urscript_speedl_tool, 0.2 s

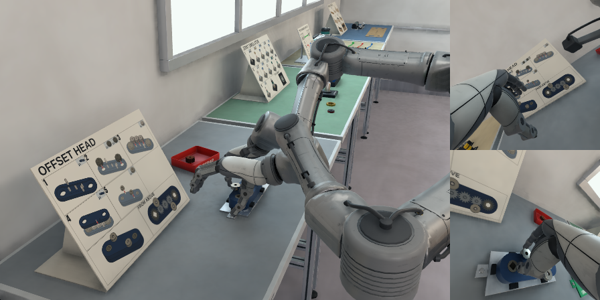R 36 597 1151, -2 100 3, -63 -3 78, 19, tips 15 28 134, 16 79 136, 7 47 80, -11 43 71. L -14 497 902, -46 87 16, 82 49 -29, 84, tips 10 -1 134, 25 -101 135, 7 -101 136, -11 -102 131. Base. Camera 654, 0 39 92, 100 -1 0

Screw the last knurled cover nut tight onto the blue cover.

speedl(in_tool([-0.069, -0.009, -0.003, 0.01, -0.01, -0.02]), a=5) # right
rq_move(214) # right
set_thumb([-0.001, -0.006, 0.003]) # right
set_index([0.000, 0.000, 0.000]) # right
set_middle([0.000, 0.000, 0.000]) # right
set_ring([0.000, 0.000, 0.000]) # right
speedl(in_tool([0.006, 0.000, -0.002, 0.00, 0.00, 0.00]), a=5) # left
rq_move(48) # left
set_thumb([0.000, 0.000, 0.000]) # left
set_index([0.000, 0.000, 0.000]) # left
set_middle([0.000, 0.000, 0.000]) # left
set_ring([0.000, 0.000, 0.000]) # left
set_base([0.000, 0.000, 0.00])
